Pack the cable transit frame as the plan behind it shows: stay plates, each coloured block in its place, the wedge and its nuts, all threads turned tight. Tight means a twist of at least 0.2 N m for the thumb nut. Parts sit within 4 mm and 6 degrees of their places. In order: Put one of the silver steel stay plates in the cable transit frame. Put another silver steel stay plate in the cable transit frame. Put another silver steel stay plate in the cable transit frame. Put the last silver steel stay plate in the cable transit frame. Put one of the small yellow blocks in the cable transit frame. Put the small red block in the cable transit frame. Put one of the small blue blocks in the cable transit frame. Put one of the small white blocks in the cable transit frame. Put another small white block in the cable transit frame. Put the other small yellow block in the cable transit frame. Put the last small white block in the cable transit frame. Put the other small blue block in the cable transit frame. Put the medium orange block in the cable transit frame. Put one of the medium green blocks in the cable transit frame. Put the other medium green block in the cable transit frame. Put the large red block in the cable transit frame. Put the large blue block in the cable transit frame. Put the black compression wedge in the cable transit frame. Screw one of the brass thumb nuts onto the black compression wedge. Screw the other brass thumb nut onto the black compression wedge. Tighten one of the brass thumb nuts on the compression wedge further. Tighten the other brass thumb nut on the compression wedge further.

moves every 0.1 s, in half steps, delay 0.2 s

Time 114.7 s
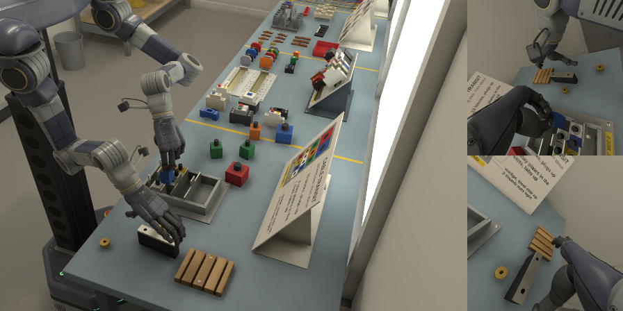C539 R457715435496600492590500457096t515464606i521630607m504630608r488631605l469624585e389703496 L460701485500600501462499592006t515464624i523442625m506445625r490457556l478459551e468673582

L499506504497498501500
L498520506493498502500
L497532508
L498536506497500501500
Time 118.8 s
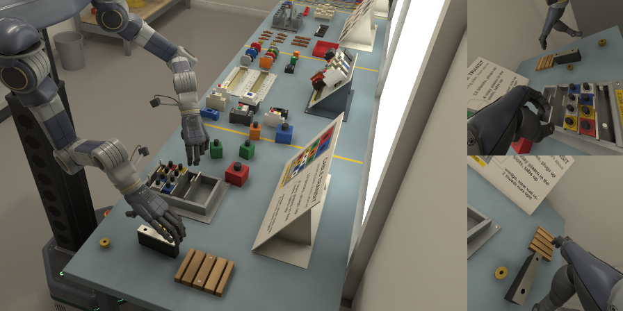C539 R457715435496600492590500457096t515464606i521630607m504630608r488631605l469624585e389703496 L480712510499600498471502596025t515473624i524434625m506433625r490460565l478460558e461679613

L565498579503510499500
L565498577500510500500e494482540
L565500577500510500500l501501501e498480533
L565500579503510499500e499482527
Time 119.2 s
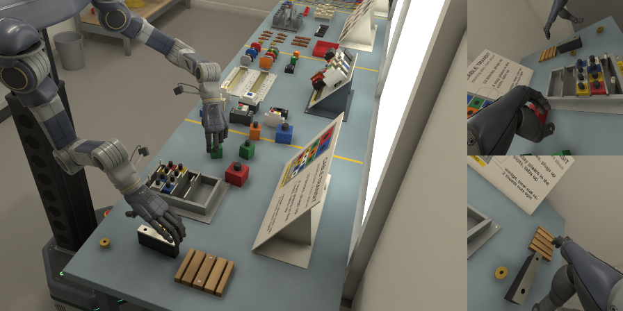C539 R457715435496600492590500457096t515464606i521630607m504630608r488631605l469624585e389703496 L495712527499600498478501598025t515473624i524434625m506433625r490460566l478460559e459675624

L563498578503512499500e501482520
L564498576501512498500e505480515
L565500577501510498500e509480510
L565500577502510501500e516478504
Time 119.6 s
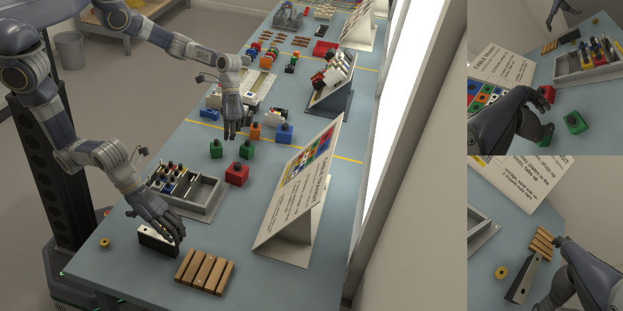C539 R457715435496600492590500457096t515464606i521630607m504630608r488631605l469624585e389703496 L510712545500600499486501599025t515473624i524434625m506433625r490460566l479461560e459671629

L564498576502510501500e520474499
L564498576501510498500e524472494
L562500574501510498500e526470488
L545508557503508499500e524476486
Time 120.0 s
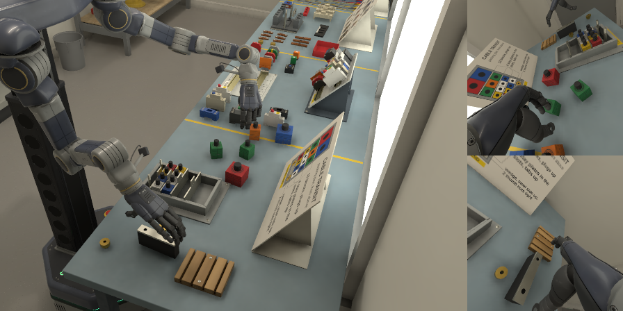C539 R457715436496600492590500457096t515464606i521630607m504630608r488631605l469624585e389703496 L525712562499600499494501600025t515473624i524434625m506433625r490460566l479461560e463666629

L527516536503506499500
L513512517
hold
hold
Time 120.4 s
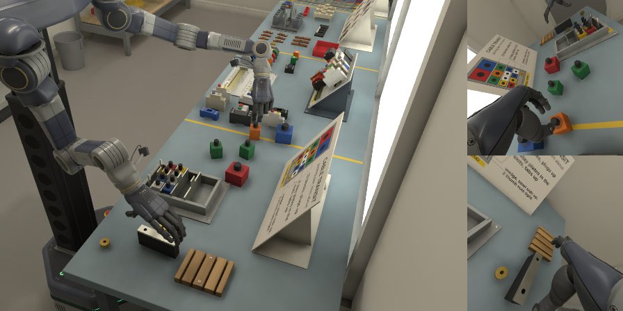C539 R457715436496600492590500457096t515464606i521630607m504630608r488631605l469624585e389703496 L535714573500600500499500600025t515473624i524434625m506433625r490460566l479461560e466663627

hold
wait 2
L496498499
L495498496
hold
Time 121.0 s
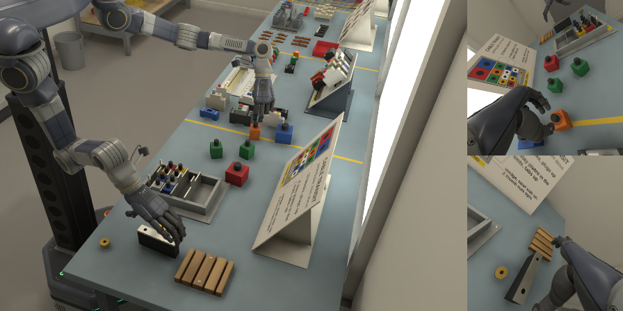C539 R457715436496600492590500457096t515464606i521630607m504630608r488631605l469624585e389703496 L534714573500600500499500600025t515473624i524434625m506433625r490460566l479461560e466663627

hold
hold
L496516501t500495500i500504500m501505500
L496530501
